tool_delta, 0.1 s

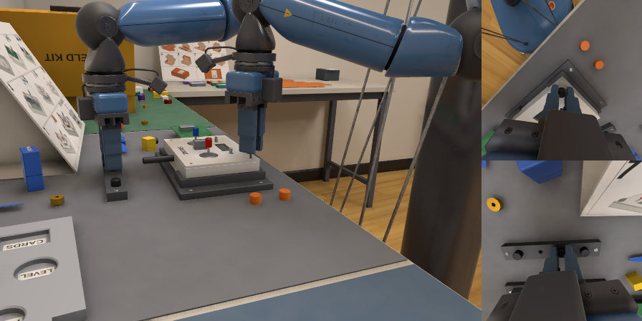R -222 207 636, 0 100 0, -49 0 87, 15. L 22 168 626, 0 100 0, -52 0 -85, 14. Base. Camera 238, 1 30 95, 100 -3 0

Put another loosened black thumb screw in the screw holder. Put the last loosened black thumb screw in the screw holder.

R500500501500500501515 L500500500500500500493 B500500500
